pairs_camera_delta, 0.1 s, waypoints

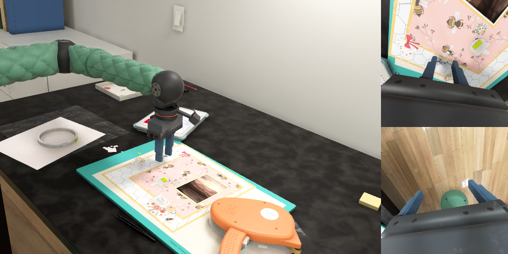R -341 308 294, -8 90 44, -70 26 -66, 110. L -78 79 1111, -8 90 43, -52 33 -78, 37. Camera 603, 8 -90 -44

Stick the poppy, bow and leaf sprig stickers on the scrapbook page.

R: position x=+0 y=+0 z=+0 rotation rx=+0.0 ry=+0.0 rz=-0.1 | L: position x=+33 y=-1 z=+15 rotation rx=-0.3 ry=+6.5 rz=+2.6 grip=-1
